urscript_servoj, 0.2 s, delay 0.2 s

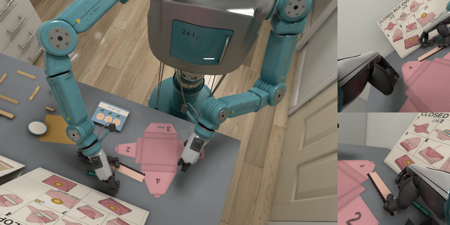R joints 95 34 -139 71 56 13 75, 599 -187 824, 0 43 -90, 94 32 15, 28, tips 16 17 107, 16 77 108, 6 44 74. L joints 33 13 -45 107 -1 -70 46, 528 17 891, 25 -20 -95, -95 12 -27, 0, tips 21 -44 80, 18 -48 124, 6 -44 74. Torso joints 310. Base. Camera 718 -29 1733, -40 -3 -92, -19 98 5
servoj([1.6553, 0.5857, -2.4252, 1.2432, 0.9690, 0.2241, 1.3150]) # right
rq_move(182) # right
set_thumb([0.016, 0.017, 0.107]) # right
set_index([0.016, 0.077, 0.108]) # right
set_middle([0.006, 0.044, 0.074]) # right
servoj([0.5814, 0.2199, -0.7894, 1.8688, -0.0092, -1.2239, 0.8106]) # left
rq_move(255) # left
set_thumb([0.021, -0.044, 0.080]) # left
set_index([0.018, -0.048, 0.124]) # left
set_middle([0.006, -0.044, 0.074]) # left
set_torso([0.310])
set_base([0.000, 0.000, 0.0000])

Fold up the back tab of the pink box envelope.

servoj([1.6413, 0.6044, -2.3904, 1.2538, 0.9357, 0.2074, 1.3172]) # right
rq_move(179) # right
set_thumb([0.014, 0.016, 0.107]) # right
servoj([0.5284, 0.2376, -0.8816, 1.8574, -0.0898, -0.9986, 0.7766]) # left
set_index([0.018, -0.048, 0.125]) # left
set_middle([0.006, -0.044, 0.075]) # left
